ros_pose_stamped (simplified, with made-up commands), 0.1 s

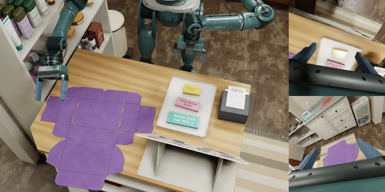R 785 -322 1083, 89 12 -44, -4 -94 -33, 110. L 386 155 958, 0 0 -100, 0 100 0, 110. Base. Camera 1369 216 2051, -55 -16 -82, -22 97 -4
right_pose: {position: {x: 0.7846, y: -0.3219, z: 1.0830}, orientation: {x: -0.843, y: 0.104, z: -0.510, w: 0.135}}
right_gripper: {position: 0.1100}
left_pose: {position: {x: 0.3862, y: 0.1555, z: 0.9584}, orientation: {x: 0.000, y: -1.000, z: 0.000, w: 0.000}}
left_gripper: {position: 0.1100}
base: {forward: 0.0000, left: 0.0000, turn_left: 0.000}

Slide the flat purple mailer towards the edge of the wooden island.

right_pose: {position: {x: 0.7791, y: -0.3603, z: 1.0701}, orientation: {x: -0.871, y: 0.094, z: -0.480, w: 0.045}}
left_pose: {position: {x: 0.3863, y: 0.1556, z: 0.9587}, orientation: {x: 0.000, y: -1.000, z: 0.000, w: 0.000}}
base: {forward: -0.0002, left: 0.0000, turn_left: 0.000}
